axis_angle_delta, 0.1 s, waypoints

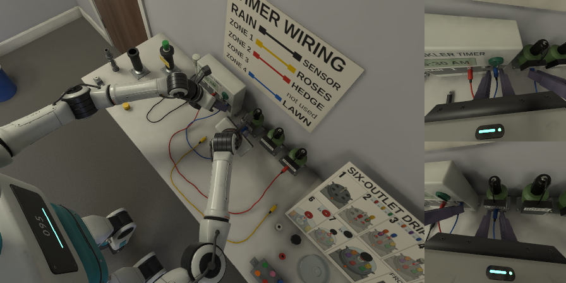R 734 1 65, 60 23 -76, 5 -97 -25, 24. L 740 131 65, 58 -19 -80, 4 -97 25, 24. Base. Camera 369 -241 875, 28 31 -91, 77 -63 2

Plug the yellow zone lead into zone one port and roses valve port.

right position: 0.1 0.1 0.0; rotation: 0.51 -0.50 -0.70 0.6
left position: 0.1 0.0 0.0; rotation: 0.28 -0.74 0.61 0.4
base: 0.1 0.0 0.0
